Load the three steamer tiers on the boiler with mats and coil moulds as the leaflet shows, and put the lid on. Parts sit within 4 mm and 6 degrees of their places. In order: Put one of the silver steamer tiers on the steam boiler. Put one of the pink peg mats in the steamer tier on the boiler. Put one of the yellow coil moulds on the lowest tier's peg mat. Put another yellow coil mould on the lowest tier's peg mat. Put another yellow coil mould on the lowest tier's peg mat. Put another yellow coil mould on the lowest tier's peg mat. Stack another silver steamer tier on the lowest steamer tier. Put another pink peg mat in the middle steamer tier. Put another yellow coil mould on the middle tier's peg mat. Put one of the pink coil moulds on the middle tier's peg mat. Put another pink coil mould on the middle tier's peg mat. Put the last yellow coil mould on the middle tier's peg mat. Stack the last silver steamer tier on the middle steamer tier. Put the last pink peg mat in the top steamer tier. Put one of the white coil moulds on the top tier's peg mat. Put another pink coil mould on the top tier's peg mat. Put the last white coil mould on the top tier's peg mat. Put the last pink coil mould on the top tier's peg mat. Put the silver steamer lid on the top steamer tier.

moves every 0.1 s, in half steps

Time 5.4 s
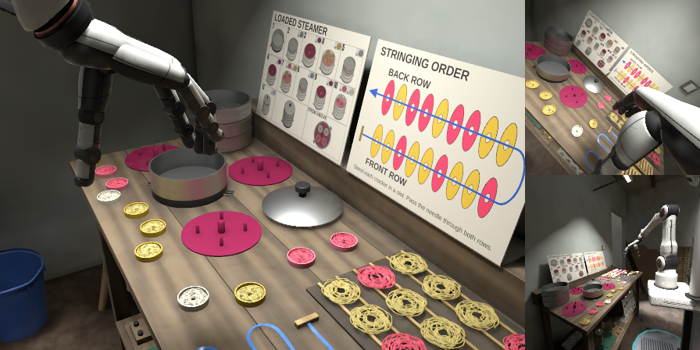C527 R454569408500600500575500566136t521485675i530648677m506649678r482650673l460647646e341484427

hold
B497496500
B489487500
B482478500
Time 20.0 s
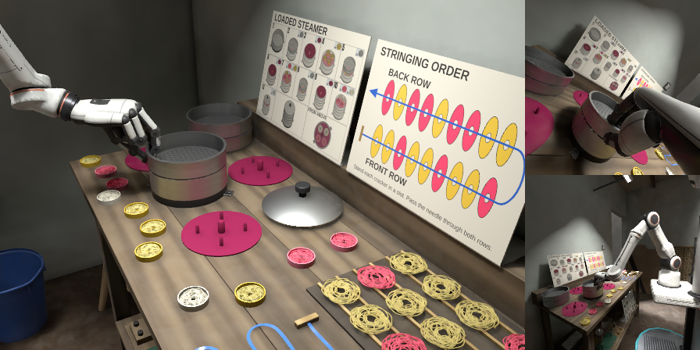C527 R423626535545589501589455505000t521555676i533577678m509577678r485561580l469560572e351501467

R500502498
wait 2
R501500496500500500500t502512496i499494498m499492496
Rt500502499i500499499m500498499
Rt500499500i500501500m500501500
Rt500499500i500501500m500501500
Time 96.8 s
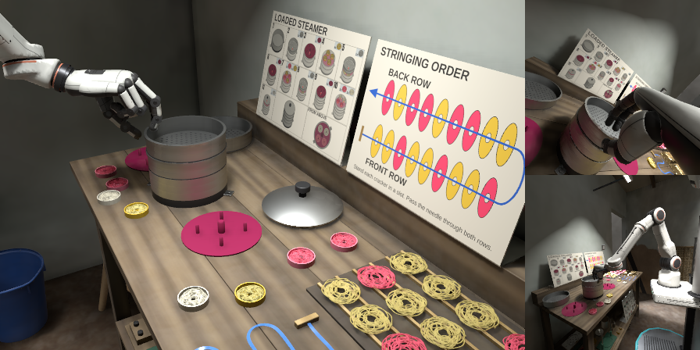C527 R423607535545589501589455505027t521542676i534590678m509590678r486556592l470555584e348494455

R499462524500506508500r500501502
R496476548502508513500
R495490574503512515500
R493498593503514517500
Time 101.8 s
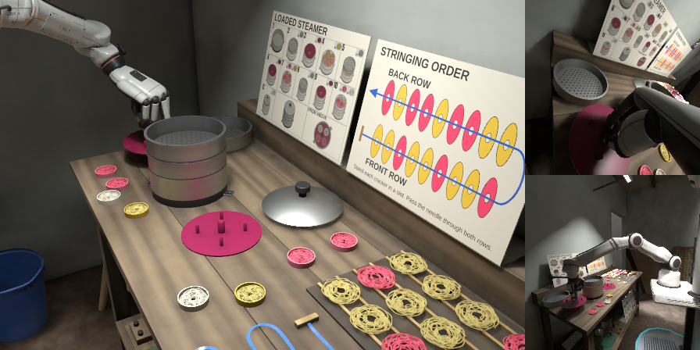C527 R417628584500600501596500472004t522552677i534578678m509577679r486559580l469559573e359531493

R499390496t500514496i499492498m500493497r499502499
R501402496t500515495i498492497m500492496
R506420489i498492497
R519434467r500501499
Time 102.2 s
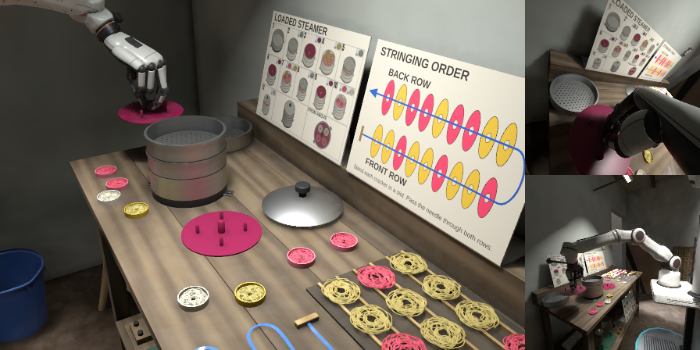C527 R417607584500600501596500472004t522552677i534578678m509577678r485560580l469559573e358525489

R534444442
R547458420500498500500
R553472409
R556484405
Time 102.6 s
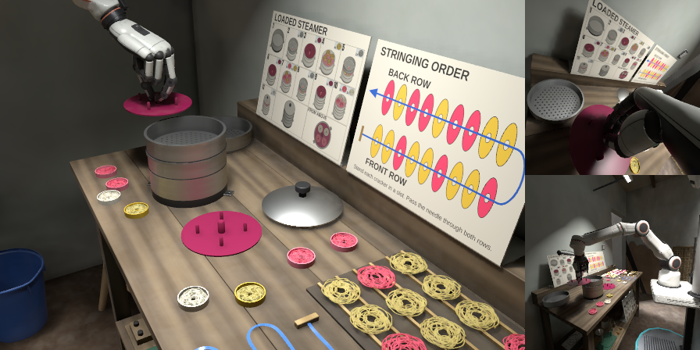C527 R427598568500600501596500473004t522552676i534578678m509577678r486561579l469559573e360511476

R559490404
R557496403
R556500405
R551506412
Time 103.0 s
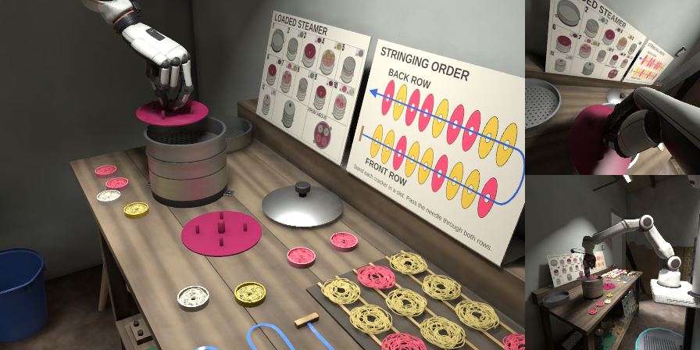C527 R440598548499600501596501473004t522552676i534578678m509577678r486561579l469559573e363501463

R544510425
R529514451498500498500
R513516476
R502510492
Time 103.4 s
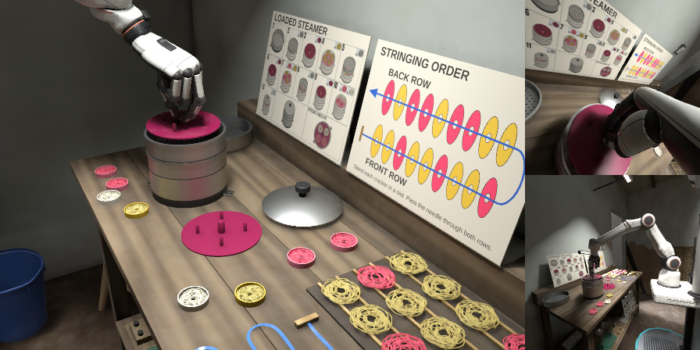C527 R447601537500600501596500474004t522552676i534578678m509577678r486561579l469559573e364498458

R499502496
hold
hold
R500502500496500499500
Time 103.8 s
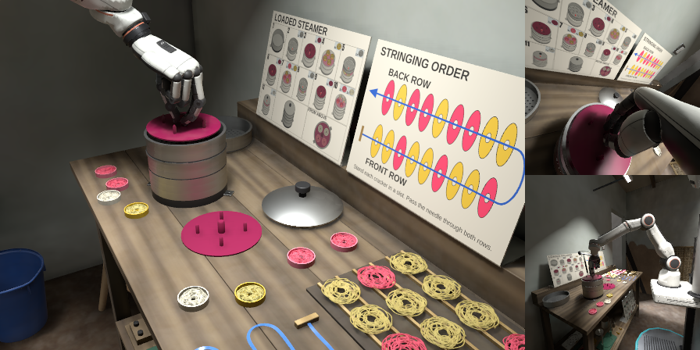C527 R447602537500600500596500473004t522552676i534578678m509577678r486561579l469559573e364498458

R502508500
R500518498496502497500
R501524496
R498530498500500500500
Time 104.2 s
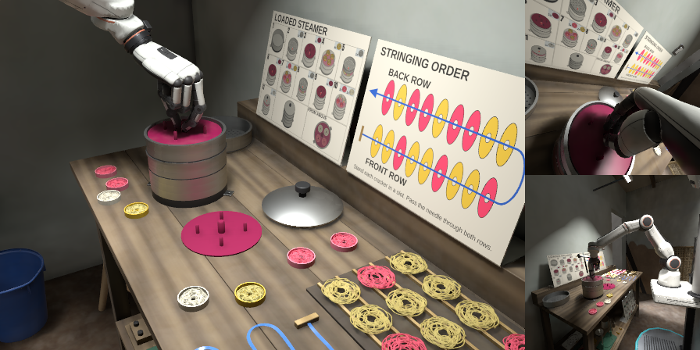C527 R447607537501600498596498473004t522552676i534578678m509577678r486561579l469559573e365500461

R500530498
R501526496
R500520498
R498514498
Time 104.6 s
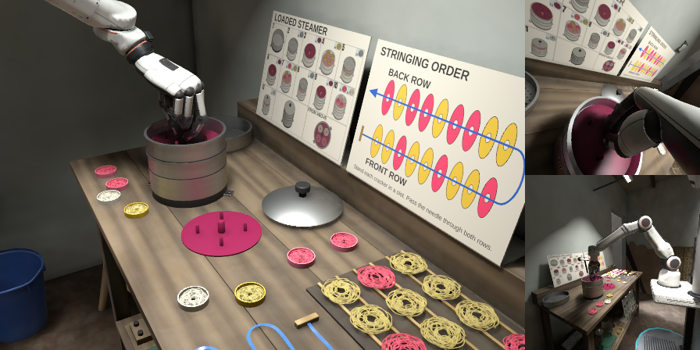C527 R447613537501600498596498473004t522552676i534578678m509577678r486561579l469559573e366502462

R498510498
hold
hold
hold
hold
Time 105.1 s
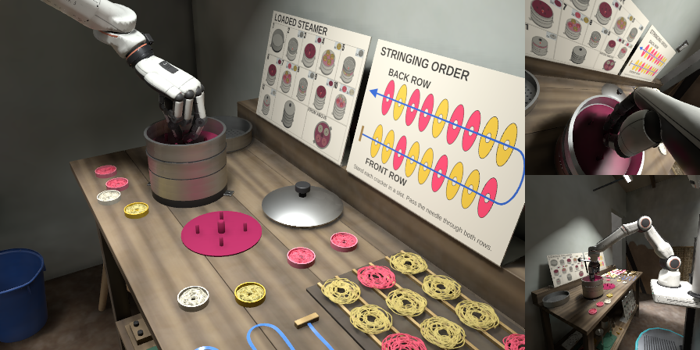C527 R447614537501600498596498473004t522552677i534578678m509577678r486561579l469559573e366502463

R499498496500498500500
R499498496500494500500
R498500498
R500502498t500511497i499494498m499494498
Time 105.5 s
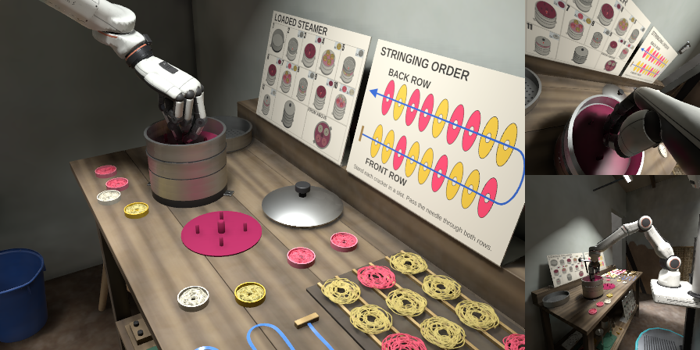C527 R447614537501600498597498475004t522552677i534578678m509577678r486561579l469559573e366502462

Rt500504499i500498499m500498499
Rt500499500i500501500m500501500
Rt500499500i500502500m500502500
Rt500498500i499502500m500502500
Rt500498500i500503500m500503500
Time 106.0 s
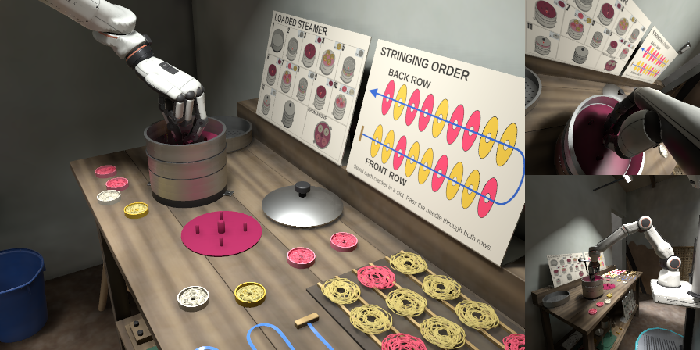C527 R447614537501600498597498475008t521550677i534580678m509579678r486561579l469559573e366502462

Rt500495500i500507500m500508500r500499502l500499502
Rt500494500i500509500m500511500l500500504
Rt500496500i500506500m500507500r500497508l500499505
Rt500499500i500502500m500502500r500498506l502496505
